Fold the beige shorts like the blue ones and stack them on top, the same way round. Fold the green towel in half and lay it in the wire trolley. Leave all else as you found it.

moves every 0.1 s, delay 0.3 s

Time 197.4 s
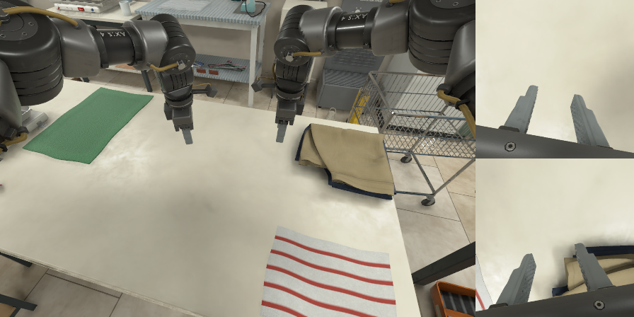C548 R527615378499600502516498599051e568524331 L460617377498599511516511402044e426530321 E495548

R484501499500495500500 L497499500496506499500
R486501499500495499500 L498499499497505500500
R490501499500496499500 L499499499498504500500
R492501499500497500497 L499499500498503500500
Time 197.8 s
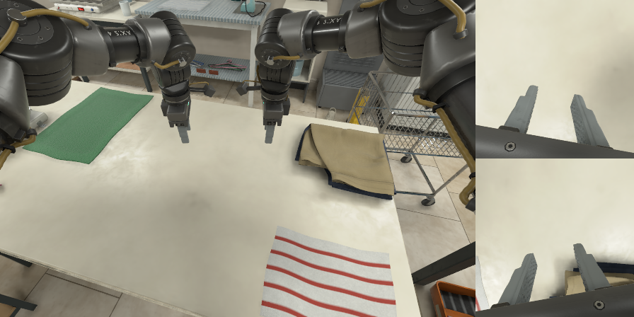C548 R518616377500600501504499600048e557526331 L458616377500600503504503400047e431531321 E495548

hold
L500500500
hold
hold
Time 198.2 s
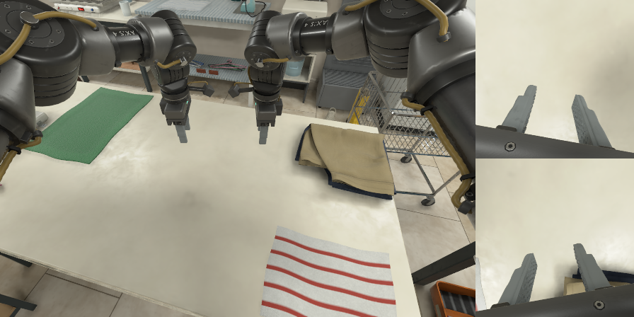C548 R515616377500600501500499600045e554526331 L457616377500600500500500400047e432531321 E495548

hold
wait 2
B500500502
B499500507
B499500515
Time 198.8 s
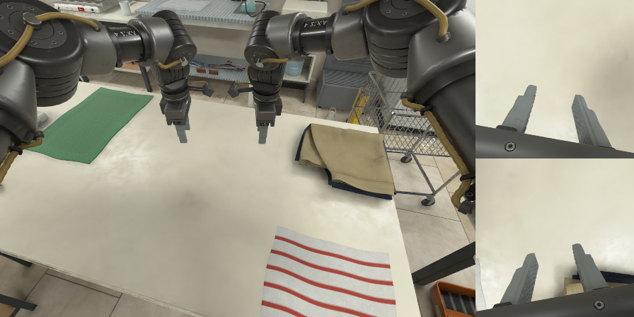C548 R515616377500600501500499600045e554526331 L457616377500600500500500400047e433531321 E495548

B498500524
R497499500 L498500499 B498500533
B497500540
B496500547
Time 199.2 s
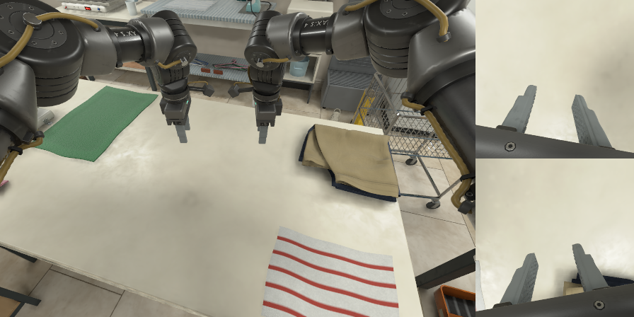C548 R515616377500600501500499600045e555526331 L457616377499600500500500400047e433531322 E495548

R499500499 L499499500 B495500553
L499499499 B495500559
B495500564
B494500570
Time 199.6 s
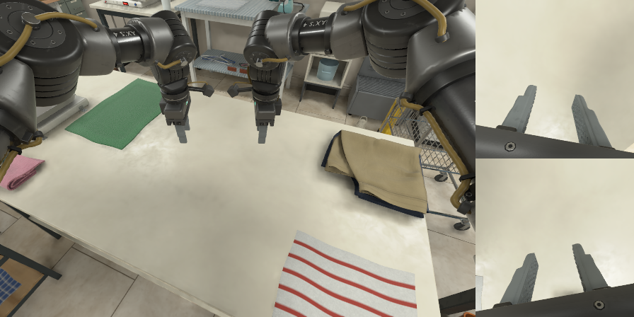C548 R514616377500600501500499600045e556526330 L457616377500600500500500400047e434531323 E495548

R499500500 L499500500 B494500574
B494500578
R499499499 L499499499 B494499581
B493499583
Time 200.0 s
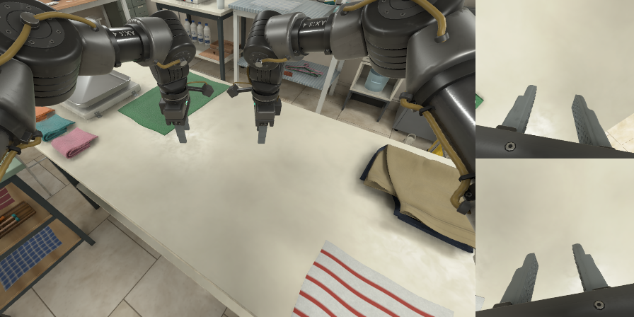C548 R514616377500600501500499600045e553526331 L457616377500600500500500400047e432531321 E495548

B493499584
B493499584
B493499584
B493499583
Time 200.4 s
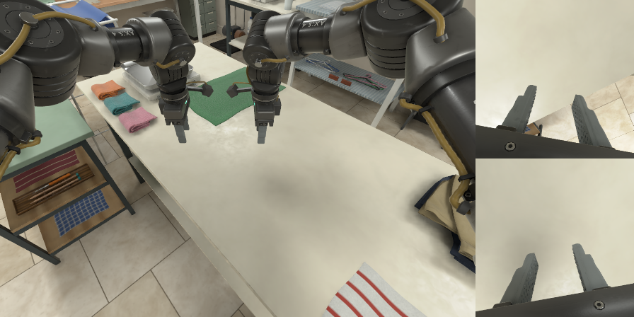C548 R514616377500600500500500600045e557526330 L457616377500600500500500400047e435531323 E495548

B493499580
B494499579
B494500574
B494500569
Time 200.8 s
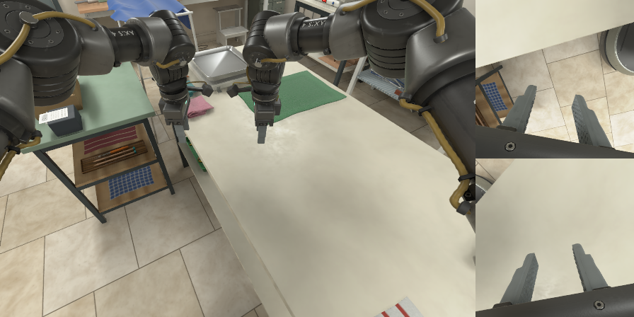C548 R514616377500600501500499600045e553526331 L457616377500600500500500400047e432531321 E495548

B495500565
B496500560
R501500500 L501500500 B496500554
B496500547
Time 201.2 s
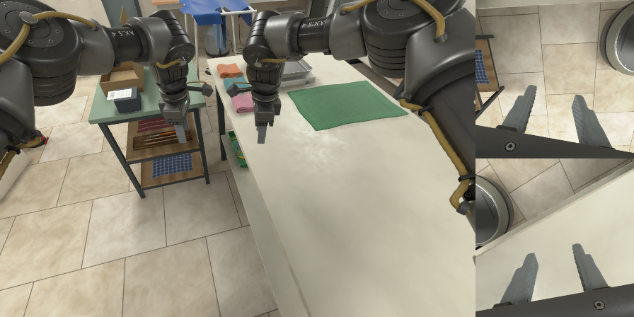C548 R514616377500600501500499600045e553526331 L457616377500600500500500400047e432531321 E495548

B497500539
R502500499 L502499499 B497500532
B498500524
L502500500 B499500516
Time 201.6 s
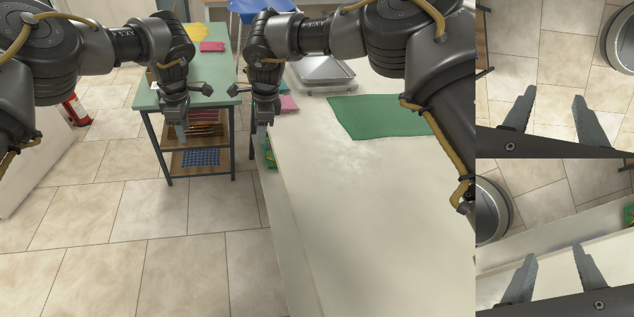C548 R514616377500600501500499600045e554526331 L457616377500600500500500400047e432531321 E495548

R502499500 L502500501 B499500508
B501500503
B506500500
B513500499
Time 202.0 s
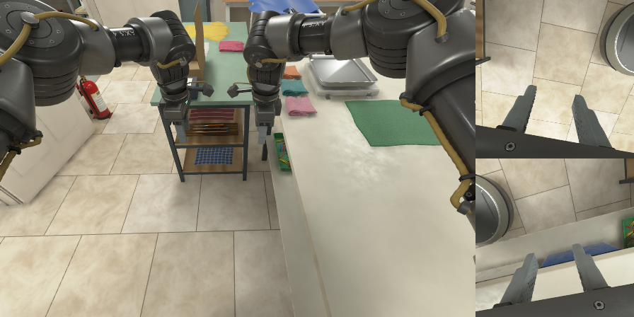C548 R515616377500600501500499600045e554526331 L457616377500600500500500400047e433531321 E495548

B519500499
R499502503 B526500499
B532500500
B537500500
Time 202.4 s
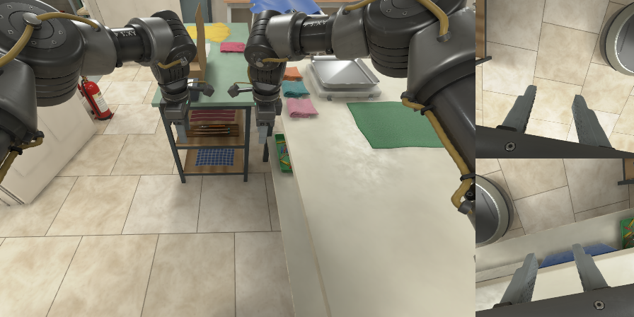C548 R515616377500600501500499600045e554526331 L457616378500600501500501400047e432531321 E495548

B542500499
B547500499
B552500499
B555500499
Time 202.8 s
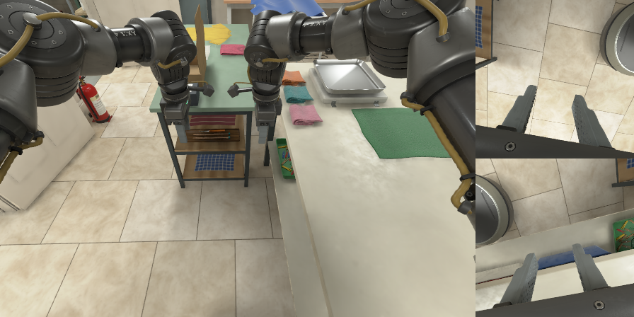C548 R515616377500600501500499600045e554526329 L457616377500600500500500400047e433531319 E495548

B560500499
B562500499
B564500499
B566500499
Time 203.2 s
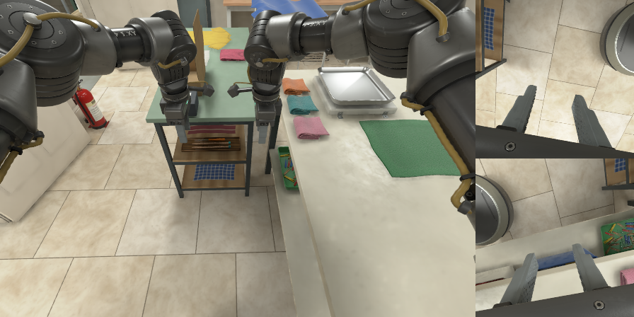C548 R515616377500600501500499600045e554526332 L457616378500600500500500400047e433531322 E495548

B569500499
B569500499
B568500499
B568500499
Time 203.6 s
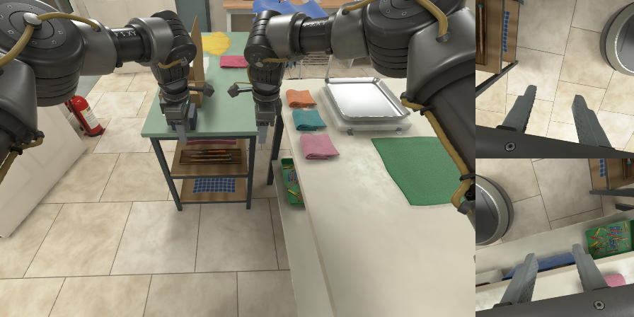C548 R515616377500600501500499600045e554526332 L457616378500600500500500400047e433531322 E495548

B567500499
B565500499
B563500499
B560500499
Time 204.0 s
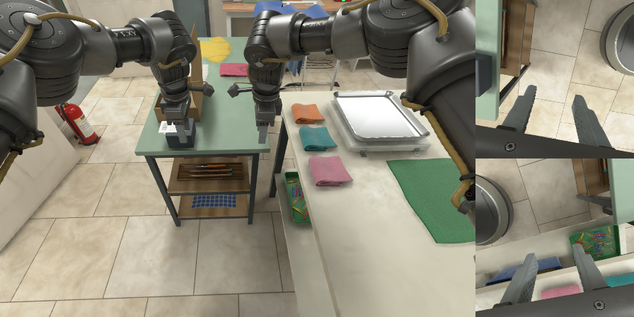C548 R515616377500600501500499600045e554526331 L457616377500600500500500400047e433531321 E495548

B557500499
B553500499
B549500500
B544500500
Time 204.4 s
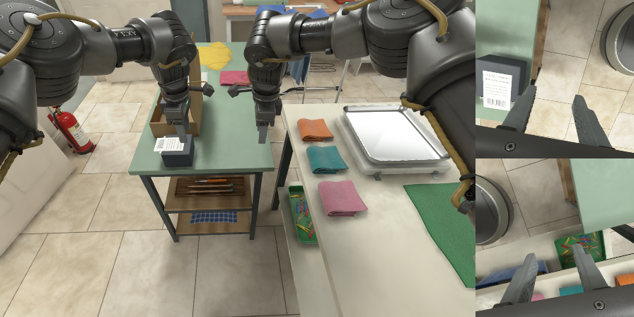C548 R515616377500600500500500600045e554526331 L457616377500600500500500400047e433531321 E495548

B538500499
B532500499
B527500500
B521500500
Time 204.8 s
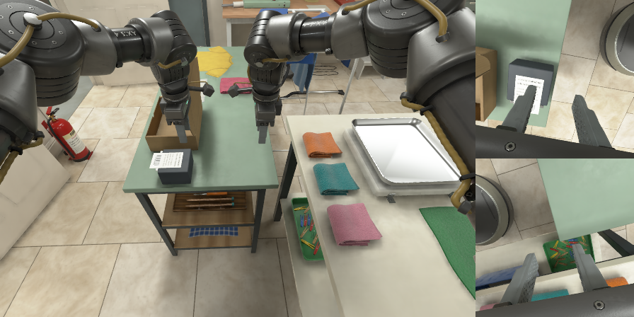C548 R515616377500600500500500600045e554526330 L457616377500600500500500400047e433531320 E495548

B515500500
B509500500
B503500499
B502500495
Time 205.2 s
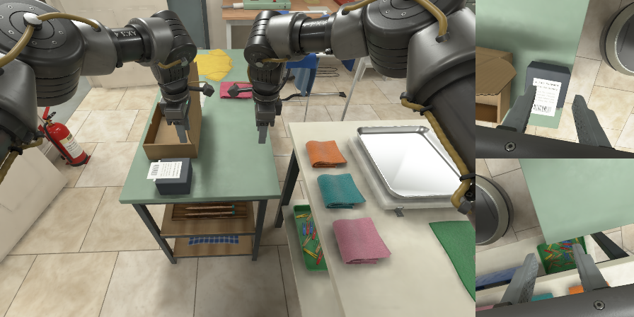C548 R515616377500600500500500600045e554526331 L457616377500600500500500400047e433531321 E495548

B503500489
B506500481
B508500473
R502502502 L502501502 B510499466
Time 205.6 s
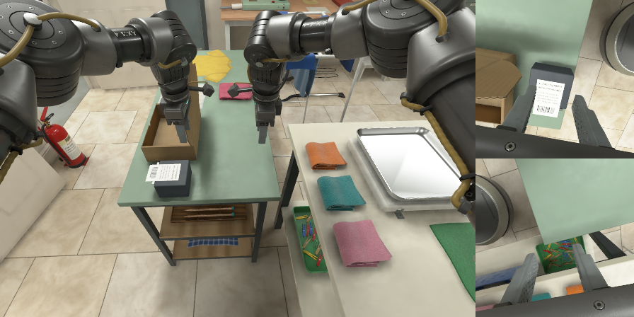C548 R515616377500600501500499600045e554526332 L457616378500600500500500400047e433531322 E495548

B512499460
R502499499 B514499456
B516499450
R501500500 L501500500 B517499444
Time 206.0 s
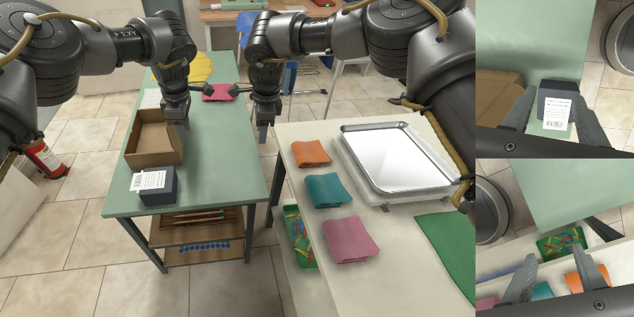C548 R515616377500600501500499600045e554526331 L458616377500600500500500400047e433531321 E495548

B519499439
B521499434
B522498429
R501499500500501500500 B523498424
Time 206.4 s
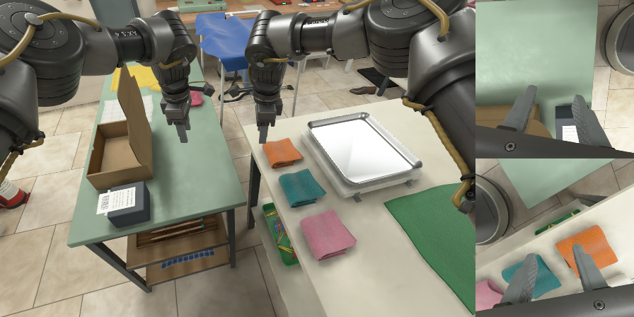C548 R515616377500600501500499600045e552526332 L458616377500600500500500400047e431531319 E495548

B524498424
R501500499 B525498423
B526498418
L501500500 B525498417
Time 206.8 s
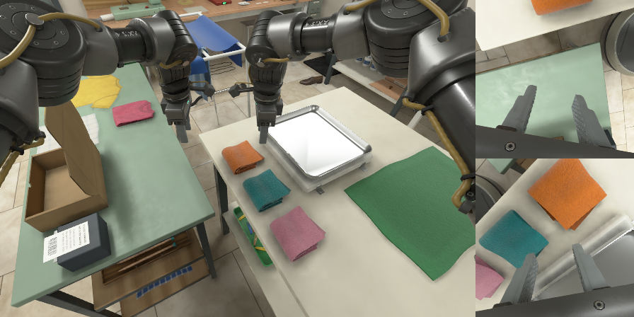C548 R515616377500600501501499600045e554526331 L458616377500600500500500400047e433531321 E495548

B526498415
B526497415
R501499499 B527497414
B526497418
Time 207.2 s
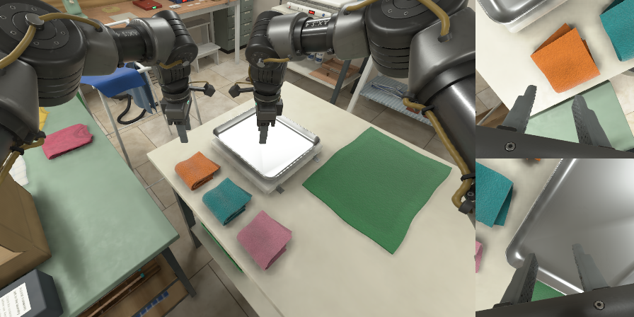C548 R515616377500600500501500600045e555526331 L458616377500600500500500400047e434531321 E495548

B525498421
B525498421
B524498423
R500499499 B523498424
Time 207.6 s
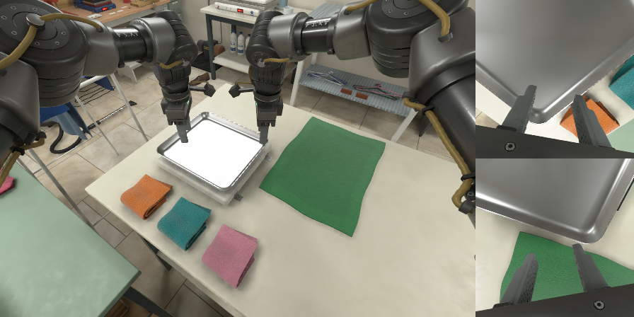C548 R515616377500600500501500600045e555526331 L458616377500600500500500400047e433531321 E495548

B521498429
B520498434
B519498438
R499499499 L499499499 B518498444
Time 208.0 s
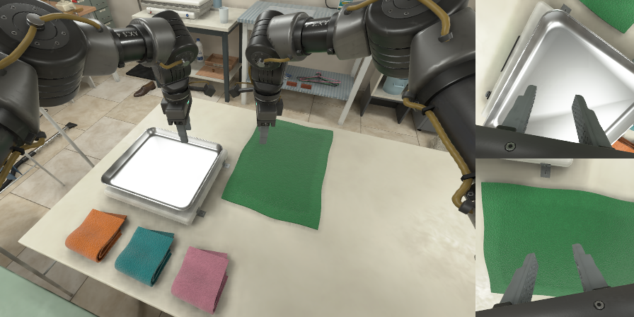C548 R515616377500600500501500600045e552526331 L458616377500600500500500400047e431531318 E495548

B516498448
B514498454
B512498461
R499499499 L499499499 B510498467
